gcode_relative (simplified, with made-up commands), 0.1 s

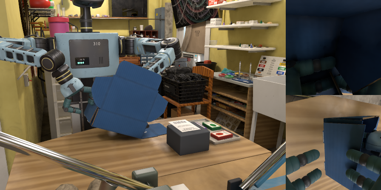R 462 -79 1010, 5 48 -88, -5 88 48, 39, tips 19 -28 112, 19 27 112, -19 28 113, -19 -27 112. L 467 106 879, 0 -5 -100, -4 100 -5, 0, tips 19 9 107, 19 -4 104, -19 -4 105, -19 8 108. Base. Camera 1385 -194 1290, -91 34 -24, 35 94 -1

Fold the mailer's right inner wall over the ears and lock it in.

T1 G91 G1 X0.1 Y-1.8 Z-1.3 A0.0 B0.0 C0.0 S50.0
T1 M100 (index) 0.0 -8.5 -1.5
T1 M100 (middle) 0.0 -5.6 -1.1
